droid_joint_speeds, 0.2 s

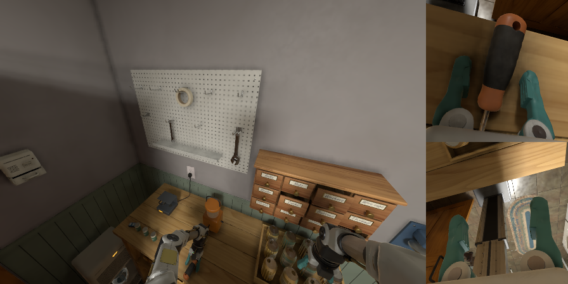R joints 2 10 2 126 -1 44 1, 385 -178 405, 0 0 -100, 0 -100 0, 72. L joints 49 121 58 49 89 -85 -172, 340 319 18, -61 2 -79, 2 100 0, 57. Torso joints 972. Camera 26 40 1024, 80 38 -46, 43 -91 0

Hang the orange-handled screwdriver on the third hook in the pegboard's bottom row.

[0.00, 0.00, 0.00, 0.00, 0.00, 0.00, 0.00, 0.00, 0.01, -0.01, -0.01, 0.03, -0.01, 0.01, 0.02, 0.77, 0.000]
